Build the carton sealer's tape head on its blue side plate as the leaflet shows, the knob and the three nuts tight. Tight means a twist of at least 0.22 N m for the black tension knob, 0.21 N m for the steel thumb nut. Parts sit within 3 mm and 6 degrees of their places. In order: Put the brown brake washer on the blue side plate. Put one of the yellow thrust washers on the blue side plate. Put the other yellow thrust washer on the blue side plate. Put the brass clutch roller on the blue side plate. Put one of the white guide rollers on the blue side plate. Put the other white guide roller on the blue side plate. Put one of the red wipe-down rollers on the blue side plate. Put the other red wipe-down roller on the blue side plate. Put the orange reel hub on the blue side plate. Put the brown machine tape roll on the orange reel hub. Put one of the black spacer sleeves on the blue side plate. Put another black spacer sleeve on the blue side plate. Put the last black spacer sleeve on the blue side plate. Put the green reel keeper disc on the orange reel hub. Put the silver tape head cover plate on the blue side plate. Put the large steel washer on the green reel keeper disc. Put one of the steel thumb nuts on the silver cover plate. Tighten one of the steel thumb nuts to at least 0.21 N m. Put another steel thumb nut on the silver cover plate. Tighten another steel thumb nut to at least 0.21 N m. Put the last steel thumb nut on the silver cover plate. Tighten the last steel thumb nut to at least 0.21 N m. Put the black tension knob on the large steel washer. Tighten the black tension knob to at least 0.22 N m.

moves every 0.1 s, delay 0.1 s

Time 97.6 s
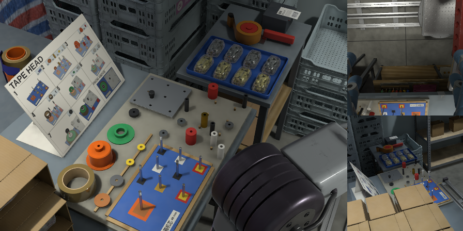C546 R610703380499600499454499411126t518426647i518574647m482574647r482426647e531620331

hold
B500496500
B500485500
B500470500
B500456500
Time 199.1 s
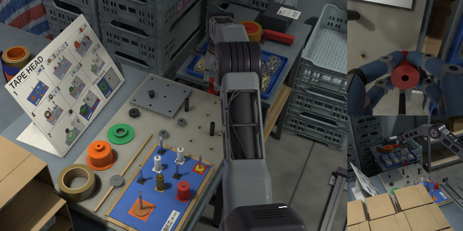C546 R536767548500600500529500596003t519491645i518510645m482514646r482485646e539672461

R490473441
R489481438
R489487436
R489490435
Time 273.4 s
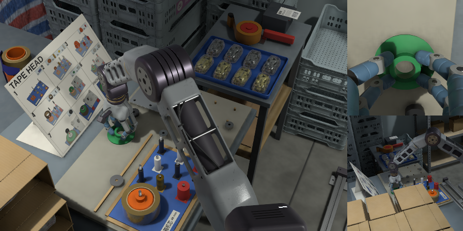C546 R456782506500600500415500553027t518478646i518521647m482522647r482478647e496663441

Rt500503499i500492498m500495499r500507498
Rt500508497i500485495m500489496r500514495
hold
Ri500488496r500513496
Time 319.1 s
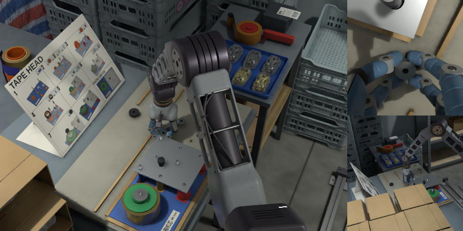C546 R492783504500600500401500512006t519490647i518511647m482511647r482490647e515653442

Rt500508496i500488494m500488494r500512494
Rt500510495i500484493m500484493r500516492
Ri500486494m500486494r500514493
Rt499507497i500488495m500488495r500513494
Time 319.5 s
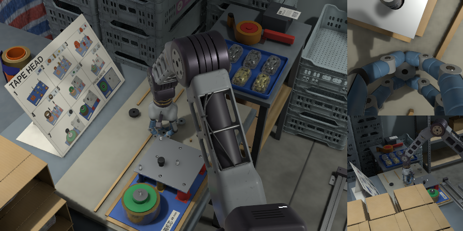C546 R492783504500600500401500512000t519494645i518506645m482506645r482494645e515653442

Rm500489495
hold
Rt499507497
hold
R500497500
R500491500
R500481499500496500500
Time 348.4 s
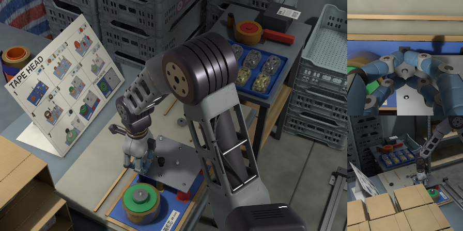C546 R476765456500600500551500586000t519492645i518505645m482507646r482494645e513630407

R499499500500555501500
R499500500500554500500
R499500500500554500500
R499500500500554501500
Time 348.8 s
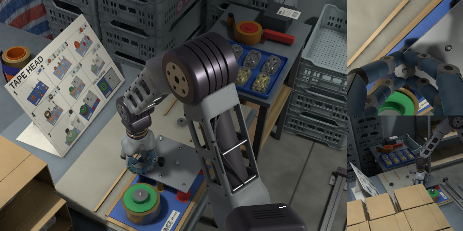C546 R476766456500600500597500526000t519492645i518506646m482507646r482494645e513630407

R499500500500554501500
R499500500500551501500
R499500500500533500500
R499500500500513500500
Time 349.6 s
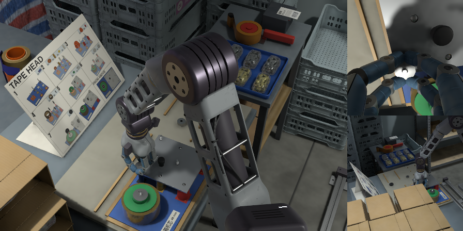C546 R476766456500600500582500442000t519492645i518506646m482507646r482494645e513630407

R499500500500493500500i500501500m500501500r500499500
R499500500500487500500
R499500500500469500500t500499500i500500499m500501500r500499500
R500500500500451500500t500498500i500500499m500502500
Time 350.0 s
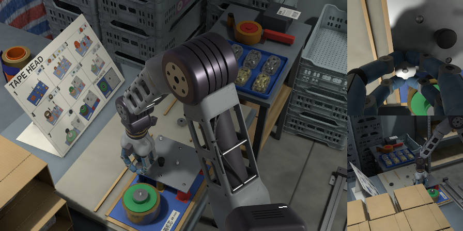C546 R476765456500600500589500454001t519491645i518509647m482508646r482492646e513630407

R500500500501442500500t500494500i500503499m500506500r500495500
R500499500501441500500t499491501i500507500m500510500r500492500
R500499500500440499500t499490501i500508500m500510500r500491500
R500500501500440499500t500496501i500507500m500509501r500495501
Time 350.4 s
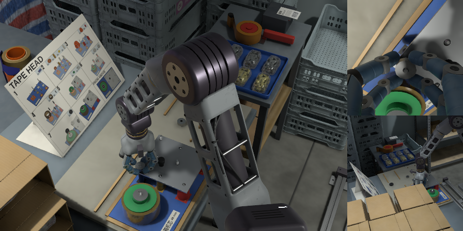C546 R476765456500600500594500533014t519484646i518514646m482514646r482487646e513630407

R500500500500440499500t500501500i500502500m500502500
R500500500500440500500t500503500m500499500
R500500500500440500500i500498500m500497500
R500500500500440500500
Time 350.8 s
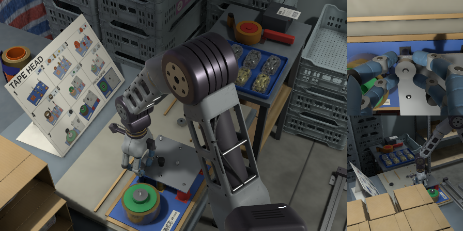C546 R476765456500600500537500593018t518483646i518518646m482518646r482483647e513630407

R500500500501440500500
R500500500501441500500
R500500500500441499500
R500500500500440499500
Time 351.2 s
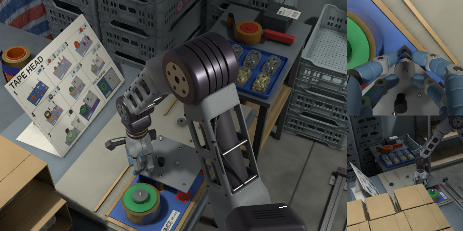C546 R476765456500600500454499589017t518484646i518516646m482517646r482483647e513630407

R500500500500440499500
R500500500500440500500
R500500500500440500500
R500500500501440500500
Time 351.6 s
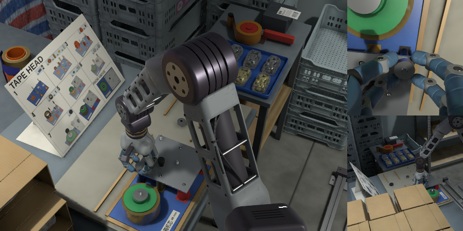C546 R476765456500600500406500534017t518484646i518516646m482516646r482483647e513630407

R500500500501440499500
R500500500501440499500
R500500500500440499500
R500500500500440499500
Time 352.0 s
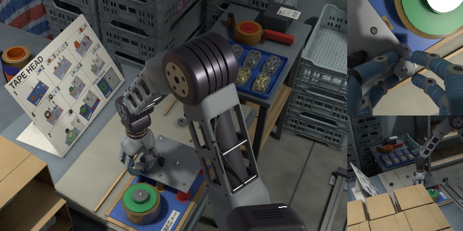C546 R476765456500600501413500451017t518484646i518516646m482516646r482483647e513630407

R500500500500441500500
R500500500500441500500
R500500500501440499500
R500500500501444499500
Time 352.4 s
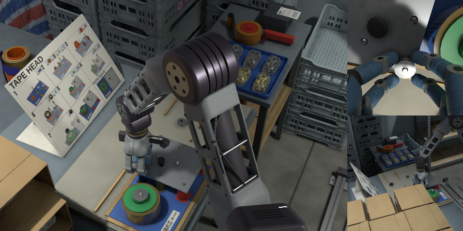C546 R476765456500600500489500401017t518484646i518516646m482516646r482483647e513630407

R500500500500464500500
R500500500500486500500
R500500500500497500500
hold
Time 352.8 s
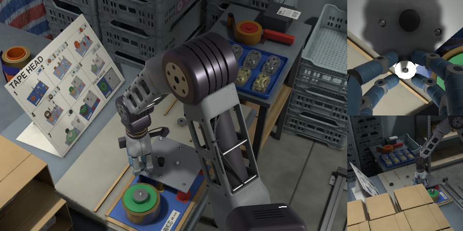C546 R476765456500600500532500405017t518484646i518516646m482516646r482483647e513630407

hold
R500500500500502500500t500501500i500499500m500499500r500502499
R500500500500503500500t500504500i500496500m500496500r500506499
R500500500500504500500r500505500
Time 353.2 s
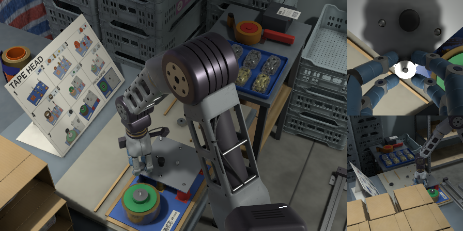C546 R476765456500600500532500405016t518484646i518516646m482516646r482483647e513630407

R500500500500506500500t500504500i500496500m500496500r500504500
R500500500500513500500t500504500i500496500m500495500r500504500
R500500500500521500500t500504500i500496500r500505500
R500500500500535500500t500499500i500496500m500500501
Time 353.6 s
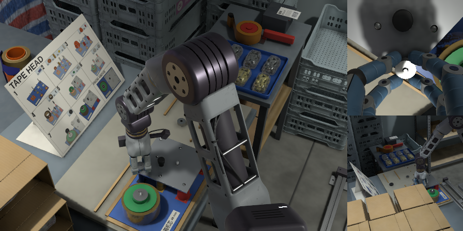C546 R476765456500600500517500402007t518488647i518512646m482512647r482489646e513630407

R500500500500547501500i500501500m500501500r500505500
R500500500500553501500t500503499i500497499m500495498r500503499
R500500500499554501500t500508497i500492496m500489495r500508496
R499500500499554500500t500512496i500486494m500484493r500512493
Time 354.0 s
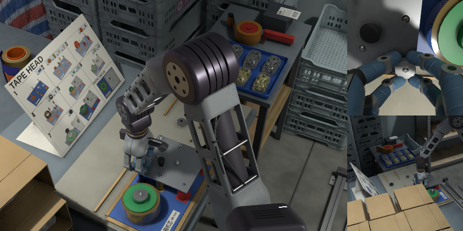C546 R476765456500600501454501411004t518489646i518509646m482510646r482493647e513630406

R500500500499554500500t500510496i500487494m500486494r500513493
R500500500500554500500
R500499500500555501500
R500499500500555501500
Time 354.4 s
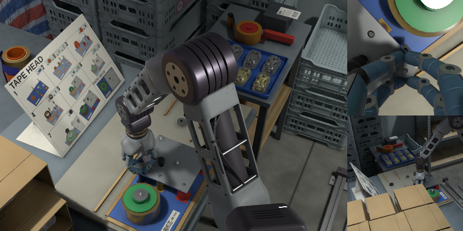C546 R476765456500600500405500469000t519493645i518507645m482506645r482494645e513630407

R500500500500554501500
R500500500499554500500
R500499500499554500500
R500499500500554500500
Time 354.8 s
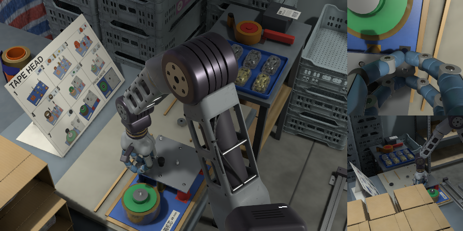C546 R476766456500600500410500544000t519493645i518507645m482506645r482495645e513630407

R500499500500554501500
R500499499500555501500
R499500500500555501500
R499500500500554500500
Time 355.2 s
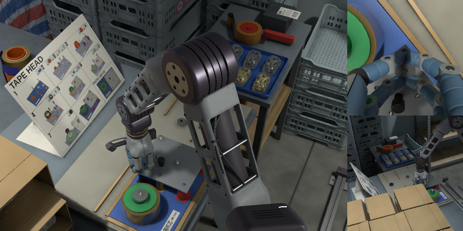C546 R476765456500600500467500594000t519493645i518507645m482506645r482495645e513630407

R499499500499554500500
R499499500500554501500
R499500500500554501500
R499499500500554501500
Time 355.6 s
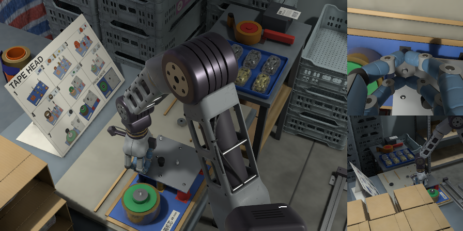C546 R476766456500600500542500591000t519493645i518507645m482506645r482495645e513630407

R499499500500555500500
R499500500500555500500
R499500500500554501500
R499499500500554501500
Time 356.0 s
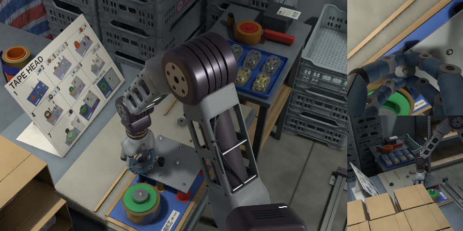C546 R476766456500600500594500535000t519493645i518507645m482506645r482496645e513630407

R499499500500554501500
R499500500500555500500
R500500500500551500500
R500499500500533500500t499509496m500487494r500508496
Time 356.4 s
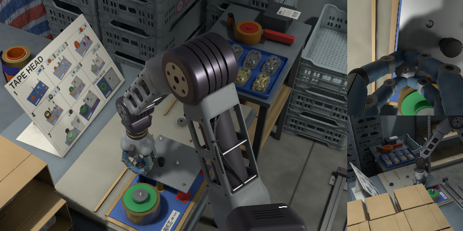C546 R476766456500600500592500460000t519493646i518505645m482507645r482497644e513630407

R500499500500514500500
R500500500500491500500
hold
hold
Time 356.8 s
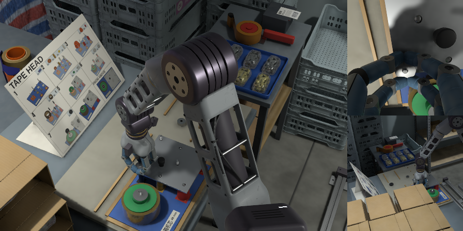C546 R476766456500600500587500451000t519493646i518506645m482507645r482497644e513630407

hold
hold
R500500500500509500500
R500500500500515500500
R500500500500512500500
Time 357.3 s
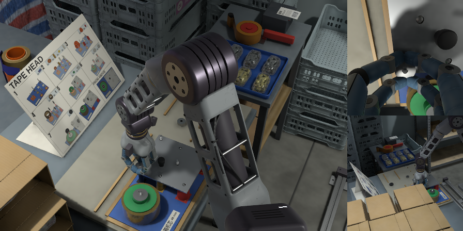C546 R476766456500600500586500448000t519493646i518505645m482507645r482497644e513630407

Rt500509496i500492496
Rr500506497
hold
Rt499507497i500494497m500490496r500504498
R500500500500496500500t500502499i500498499m500496499r500501499
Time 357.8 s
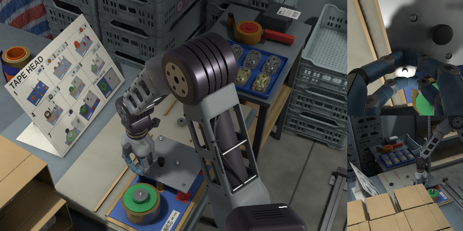C546 R476766456500600501580500440000t519492646i518505645m482507645r482498644e513630407

R500500500500490500500t500499500i500501500m500501500r500499500
R500500500500487500500
R500500500500487500500t500499500i500501500m500501500
R500500500500490500500t500499500m500502500r500500499
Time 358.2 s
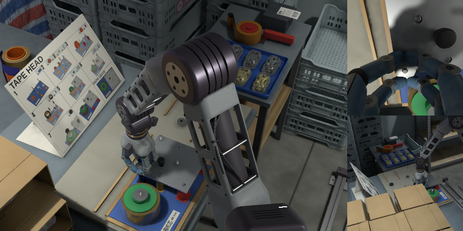C546 R476766456500600500587500451000t519491646i518507645m482508646r482496645e513630407

R500500500500493500500t500496500i500502499m500504500r500498499
R500500500500496500500t499492500i500507500m500508500r500492500
Ri500509500m500509500r500489501
R500500500t499496500i500510501m500506501r500487502
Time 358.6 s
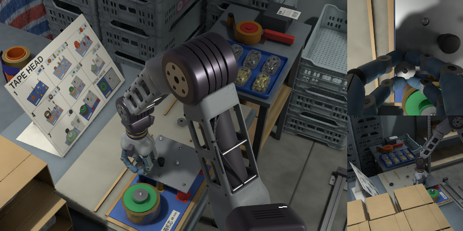C546 R476766456500600500592500461006t519487646i518509645m482512645r482493644e513630407

Ri500508501m500502501r500489502
Rt500500501i500502502r500497502
Rt500498501i500502501m500502501r500499501
Rm500502500
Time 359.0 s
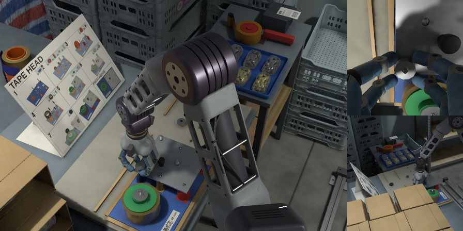C546 R476766456500600500592500461019t518483646i518519646m482517646r482481646e513630407

R500499500i500500499
R500495500i500500499
R501490501i500499500
R504483507i500500501
R508479516500499500500
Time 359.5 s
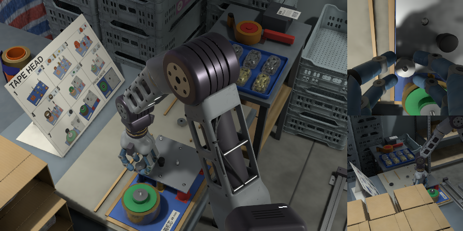C546 R476764456500600500592500461021t518481647i518519646m482519646r482481647e514629406

R516482533500497500500
R524489548500496499500
R530497558500495499500
R531501560500495500500
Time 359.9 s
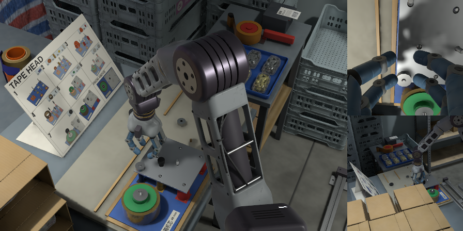C546 R483757468500600500593500464022t518481647i518519647m482519646r482481647e518629408

R531505560500495500500
R531508559500495499500
R530513559501495499500
R529518557501496500500
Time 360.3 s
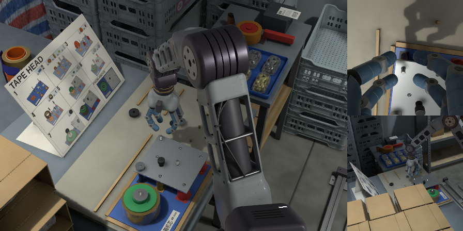C546 R495758493500600499596500471022t518481647i518519647m482519646r482481647e521637424

R525522549501496500500
R520525539501496500500
R513525526
R508523515501498500500
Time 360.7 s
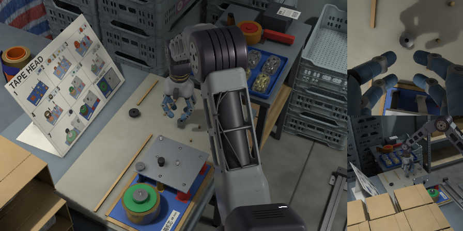C546 R506767513500600499597500477022t518481647i518519647m482519646r482481647e524648439

R503517507
R501511503
R500505501
hold
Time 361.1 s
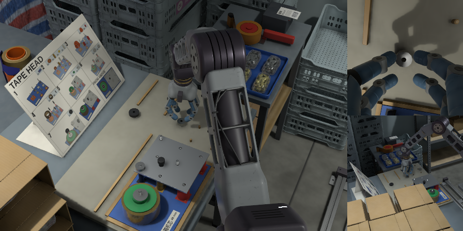C546 R508774518500600500598500479022t518481647i518519647m482519646r482481647e524653445

hold
hold
R500501499
R499504499
R499505499
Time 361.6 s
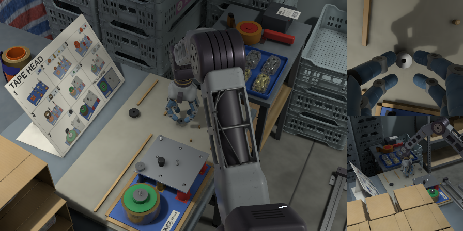C546 R508775518500600500598500479022t518481647i518519647m482519646r482481647e524653445

R499506499
R499506499
R499506500
R500506500
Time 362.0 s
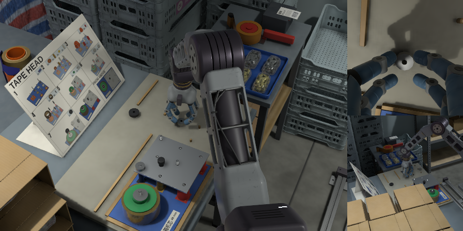C546 R508778517500600500598500479022t518481647i518519647m482519646r482481647e524654446

R500506501
R500506500
R500505500
R500506500
